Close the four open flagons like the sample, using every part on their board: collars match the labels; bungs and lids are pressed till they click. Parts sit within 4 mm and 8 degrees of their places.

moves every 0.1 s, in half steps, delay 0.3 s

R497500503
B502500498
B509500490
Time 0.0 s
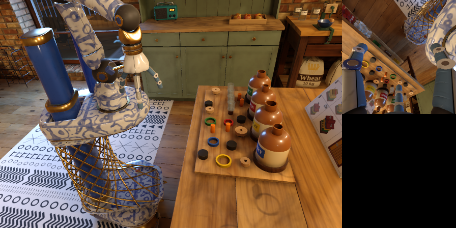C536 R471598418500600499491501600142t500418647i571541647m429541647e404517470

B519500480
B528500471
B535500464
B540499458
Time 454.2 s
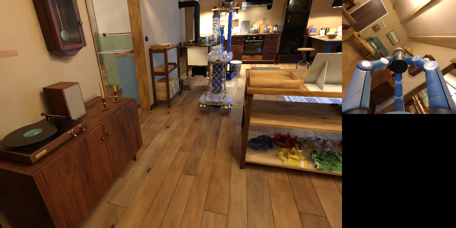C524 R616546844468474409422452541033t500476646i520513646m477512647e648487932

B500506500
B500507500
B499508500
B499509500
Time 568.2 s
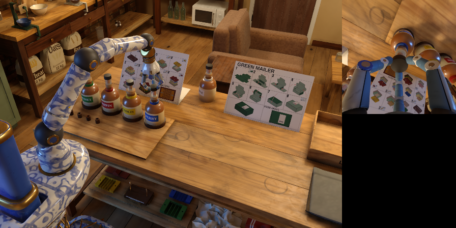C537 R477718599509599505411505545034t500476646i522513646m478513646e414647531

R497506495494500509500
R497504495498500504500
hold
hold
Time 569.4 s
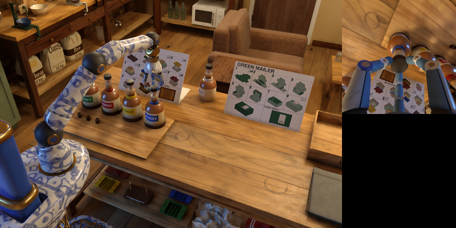C537 R477719599500600498411501545034t500476646i522513646m478513646e419653536

R497518495
R498524497m539478470
R498524497i463478472
hold
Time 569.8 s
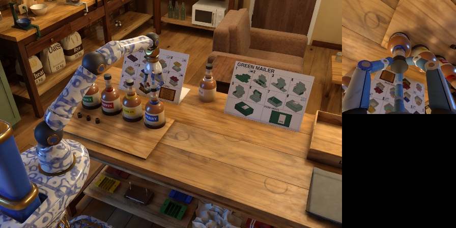C537 R477720599501600498411501545032t500478645i520513644m478512645e419653536

hold
R497518495t500517492i479487489m522487489
R497512495t500501500i499500500m501500500
R497508495t500499500i501500500m500500501
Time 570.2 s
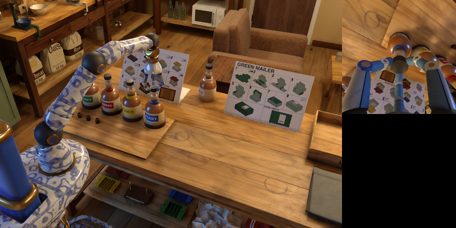C537 R477720599501600498411502545032t500478645i521513644m479512645e419653536

R498506497t500499500i501501500m500501500
R498502497t500498500i501500500m499500500
R497496495t500498500i501501500m499500500
R497482495t500489500i508504500m492504500
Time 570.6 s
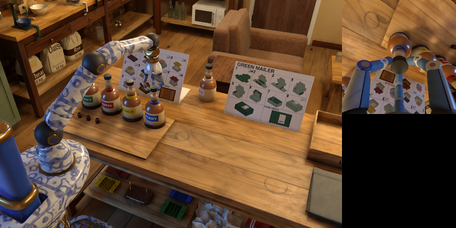C537 R477720599500600498411501545036t500475645i523514645m476514646e419653536

R495466491t500484501i515508501m486508500
R491450482i513506501m488507500
R484442467t500492501i508504501m493504501
R473448444
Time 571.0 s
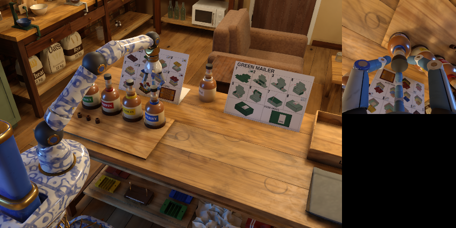C537 R477716599500600498411501545052t500466646i529518645m470517646e419653536

R462464423
R456478410t500499500
R458490409
R464496423498500501500
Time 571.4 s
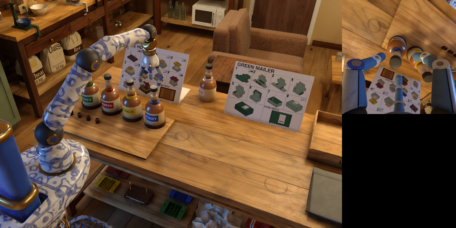C537 R471705586501600498411501545069t500458647i537521646m463521647e412644527

R473496441
R485498465
hold
hold
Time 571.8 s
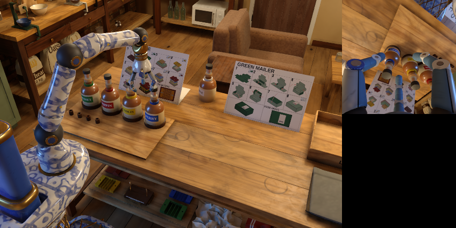C537 R464704573501600498411502545069t500457647i537521646m463521647e400635517

R499502498
hold
hold
hold
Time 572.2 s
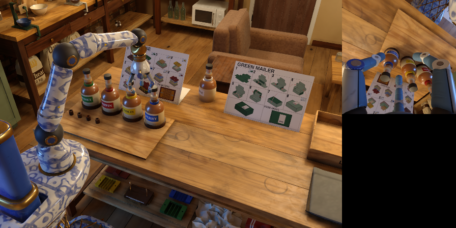C537 R464704572500600498411501545069t500457647i537521646m463521647e400635516

hold
hold
hold
hold
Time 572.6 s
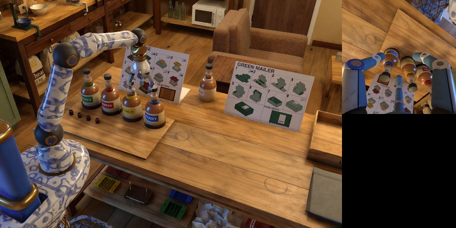C537 R464704572500600498411501545069t500457647i537521646m463521647e400635516

hold
hold
hold
hold
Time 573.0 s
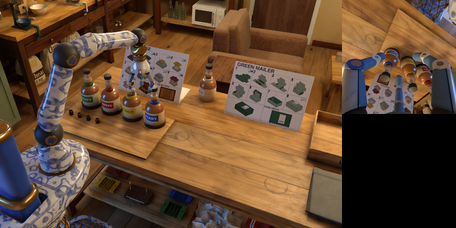C537 R464704572500600498411501545069t500457647i537521646m463521647e400635516

done
